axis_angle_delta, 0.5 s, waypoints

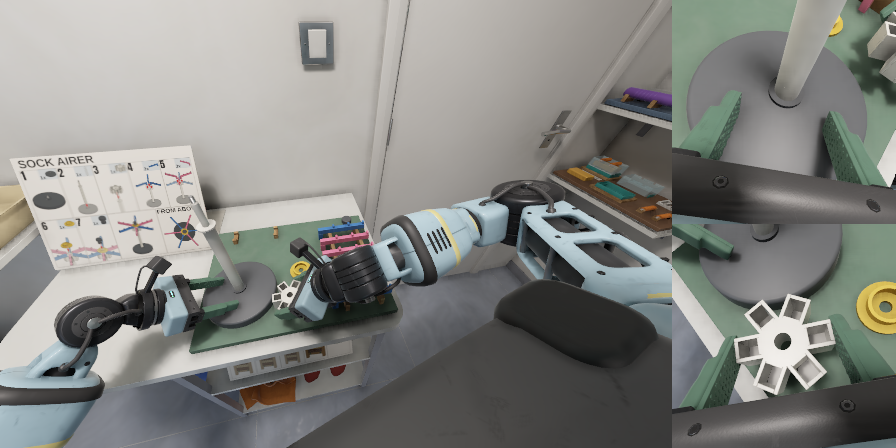R 445 -55 79, 48 49 -73, 72 -69 1, 73. L 529 77 60, 24 -78 -58, -96 -29 0, 70. Base. Head -26 43. Camera 176 -36 523, 66 -32 -68, -43 -90 0

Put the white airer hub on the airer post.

right position: 1.1 3.4 12.2; rotation: 0.02 -0.07 1.00 3.4; gripper: 6.2
left position: 0.0 0.0 -0.5; rotation: 0.93 0.37 0.04 0.6; gripper: 7.0
base: 0.0 0.0 0.0
